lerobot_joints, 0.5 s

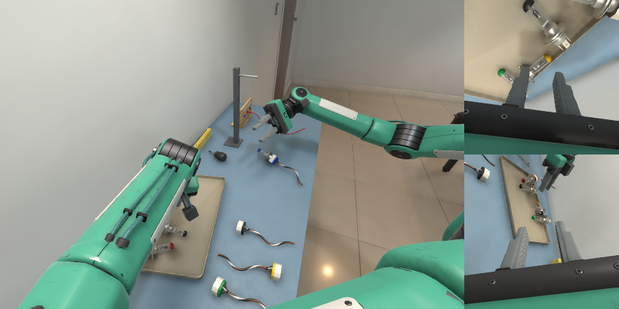R joints 57 0 -48 62 109 -72 49, 622 196 970, -33 91 -25, 38 36 85, 36. L joints 86 85 -97 115 64 -69 33, 520 522 889, 34 18 -92, 1 98 20, 31. Torso joints 596. Camera 102 514 1353, 73 -30 -62, -39 -92 -1
{"right_j1.pos": 56.7, "right_j2.pos": -0.3, "right_j3.pos": -47.8, "right_j4.pos": 62.4, "right_j5.pos": 109.1, "right_j6.pos": -71.9, "right_j7.pos": 48.6, "right_grip.pos": 33, "left_j1.pos": 85.5, "left_j2.pos": 85.4, "left_j3.pos": -96.8, "left_j4.pos": 115.0, "left_j5.pos": 64.2, "left_j6.pos": -68.9, "left_j7.pos": 33.3, "left_grip.pos": 28, "t1.pos": 596.3}

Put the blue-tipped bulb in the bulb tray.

{"right_j1.pos": 56.7, "right_j2.pos": -0.3, "right_j3.pos": -47.8, "right_j4.pos": 62.3, "right_j5.pos": 109.1, "right_j6.pos": -72.0, "right_j7.pos": 48.6, "right_grip.pos": 33, "left_j1.pos": 84.6, "left_j2.pos": 85.2, "left_j3.pos": -95.8, "left_j4.pos": 113.0, "left_j5.pos": 65.7, "left_j6.pos": -63.8, "left_j7.pos": 8.9, "left_grip.pos": 28, "t1.pos": 596.3}
